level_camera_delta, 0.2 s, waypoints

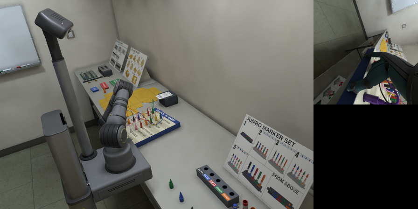R -407 955 1508, 36 92 18, -47 2 88, 59, tips 25 -6 103, 31 94 101, 5 36 63. Base. Camera 981, -6 45 89, 99 14 0

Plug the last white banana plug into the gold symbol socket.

R514501520503506498485t488510501i463500495m500500499 B500500500
